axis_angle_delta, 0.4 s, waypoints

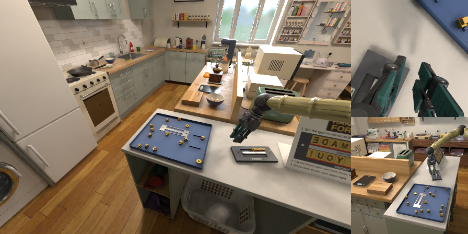R 680 -344 970, -6 35 -94, 99 15 -1, 24. Base. Camera 138 -2 1506, 81 0 -59, -1 -100 0

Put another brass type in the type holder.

position: 5.1 14.6 -0.1; rotation: 0.01 -0.01 1.00 15.0
base: 0.0 0.0 0.0
